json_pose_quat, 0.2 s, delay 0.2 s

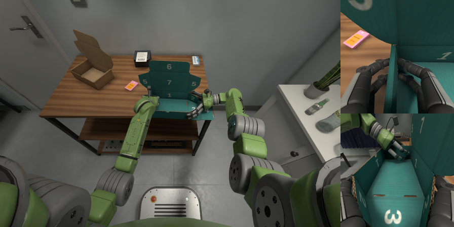R 595 -95 840, 2 96 -27, 100 -2 0, 126, tips 19 -88 136, 18 73 144, -18 73 146, -18 -87 138. L 641 112 829, 76 1 -65, -5 -100 -7, 6, tips 19 5 144, 18 -17 145, -18 -16 144, -18 9 143. Base. Head 0 56. Camera 97 -2 1479, 56 0 -83, 0 -100 0
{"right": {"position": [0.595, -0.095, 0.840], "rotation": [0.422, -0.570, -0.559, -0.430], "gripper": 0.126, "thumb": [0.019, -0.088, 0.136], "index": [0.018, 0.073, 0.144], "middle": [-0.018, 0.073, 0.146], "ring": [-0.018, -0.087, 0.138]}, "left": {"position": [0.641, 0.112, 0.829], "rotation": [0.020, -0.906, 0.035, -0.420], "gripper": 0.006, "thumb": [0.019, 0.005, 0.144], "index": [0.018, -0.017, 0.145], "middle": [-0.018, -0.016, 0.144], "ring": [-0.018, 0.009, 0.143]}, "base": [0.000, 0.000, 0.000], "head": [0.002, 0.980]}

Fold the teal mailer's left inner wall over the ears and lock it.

{"right": {"rotation": [0.425, -0.565, -0.564, -0.426], "thumb": [0.019, -0.080, 0.140], "index": [0.018, 0.050, 0.149], "middle": [-0.018, 0.034, 0.152], "ring": [-0.018, -0.043, 0.150]}, "left": {"position": [0.642, 0.115, 0.803], "rotation": [0.021, -0.897, 0.036, -0.440], "gripper": 0.000, "thumb": [0.019, 0.003, 0.144], "index": [0.018, -0.012, 0.143], "middle": [-0.018, -0.012, 0.143], "ring": [-0.018, 0.010, 0.143]}, "head": [0.003, 0.980]}
